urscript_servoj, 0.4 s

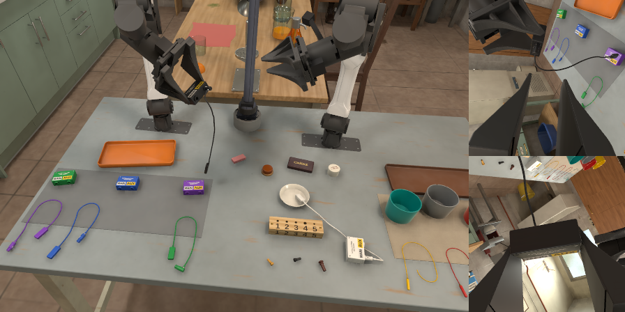R joints 19 -9 81 64 45 -16, 312 -97 321, 24 83 -51, -85 43 30, 59. L joints 16 -7 76 71 34 51, 269 74 386, 12 -90 -43, -14 41 -90, 32. Camera 975 104 755, -72 -11 -69, -15 99 0
servoj([0.3253, -0.1618, 1.4185, 1.1134, 0.7878, -0.2745]) # right
rq_move(54) # right
servoj([0.2761, -0.1275, 1.3181, 1.2436, 0.5946, 0.8858]) # left
rq_move(148) # left

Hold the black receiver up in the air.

servoj([0.4902, -0.1937, 1.4756, 1.0175, 0.7818, -0.2161]) # right
rq_move(88) # right
servoj([0.3783, -0.0558, 1.2441, 1.2494, 0.6470, 0.9095]) # left
